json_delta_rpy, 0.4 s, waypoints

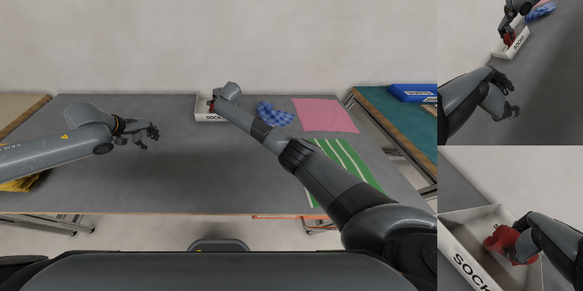R 791 5 852, 26 6 -96, 93 25 27, 16, tips 16 30 123, 25 61 124, 6 64 124, -14 59 121. L 494 274 894, 1 0 -100, -89 45 -1, 36, tips 17 -21 123, 26 -73 125, 6 -73 125, -15 -73 121. Base. Head 0 52. Camera 125 0 1341, 62 0 -79, 0 -100 0

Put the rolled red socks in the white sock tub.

{"right": {"position": {"x": -6.5, "y": -1.3, "z": -12.0}, "rotation": {"roll": -0.8, "pitch": 4.7, "yaw": 0.4}, "grip": 0.02, "thumb": {"thumb_x": 1.8, "thumb_y": 8.2, "thumb_z": -2.0}, "index": {"index_x": -0.8, "index_y": -4.1, "index_z": -1.0}, "middle": {"middle_x": 0.0, "middle_y": -2.0, "middle_z": -0.7}, "ring": {"ring_x": -0.1, "ring_y": -1.1, "ring_z": -0.4}}, "left": {"position": {"x": 0.0, "y": 0.2, "z": -0.1}, "thumb": {"thumb_x": -0.1, "thumb_y": -0.1, "thumb_z": 0.0}, "index": {"index_x": 0.1, "index_y": 0.1, "index_z": 0.0}, "middle": {"middle_x": 0.0, "middle_y": 0.1, "middle_z": 0.0}, "ring": {"ring_x": -0.5, "ring_y": -0.2, "ring_z": 0.0}}, "head": {"pan": 0.1, "tilt": 0.0}}
